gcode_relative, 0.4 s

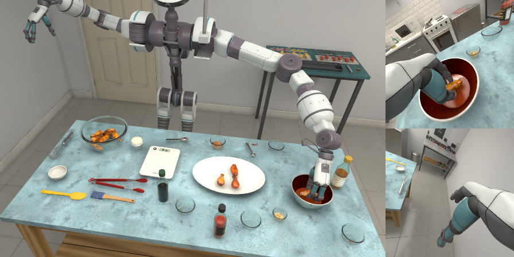R 192 -740 449, 1 0 -100, 94 -34 1, 119, tips 21 -14 152, 30 130 154, 6 130 155. L 644 829 51, 4 -11 -99, -99 -11 -3, 27, tips 22 -32 153, 30 -78 154, 5 -80 154. Base. Camera 1605 469 1060, -78 -16 -61, -22 97 3

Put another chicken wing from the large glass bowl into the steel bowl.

T2 G91 G1 X0.3 Y0.5 Z-18.4 A0.0 B0.0 C0.0 S12.1
T2 M100 (thumb) -0.8 -2.6 -0.5
T2 M100 (middle) 0.9 0.1 1.0
